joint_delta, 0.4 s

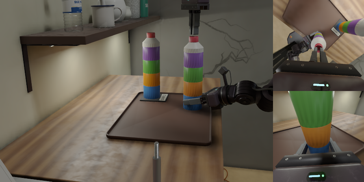R joints 24 3 -97 63 70 -35 -142, 498 59 36, 96 6 -28, 6 -100 0, 68. L joints 120 16 -118 95 -69 27 -133, 494 60 290, 0 0 -100, 87 -49 0, 9. Torso joints 790. Base. Camera -54 1026 393, 62 -73 -28, -77 -64 -3

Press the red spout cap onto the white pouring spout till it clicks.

R500500500500500500500491 L497499499499502497501498 B500500500
